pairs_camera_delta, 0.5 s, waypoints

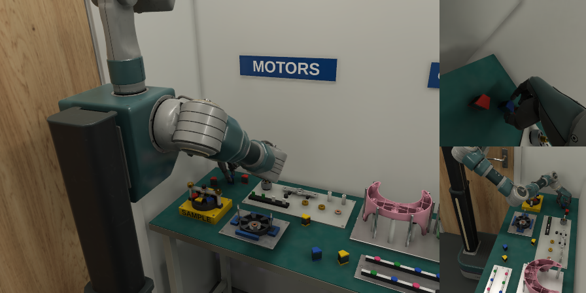R 47 119 1469, 32 88 35, 31 -45 84, 18, tips 15 24 124, 15 70 125, 6 44 74, -10 40 66, -21 39 59. Base. Camera 737, -7 -91 -41

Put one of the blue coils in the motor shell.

position x=-1 y=+1 z=+1 rotation rx=-0.5 ry=-0.4 rz=+0.2 grip=-9 thumb thumb_x=+0 thumb_y=+7 thumb_z=+0 index index_x=-1 index_y=-6 index_z=+0 middle middle_x=+0 middle_y=+0 middle_z=+0 ring ring_x=+0 ring_y=+0 ring_z=+1 little little_x=-1 little_y=-1 little_z=+0 | base forward=+0 left=+0 turn_left=+0.0
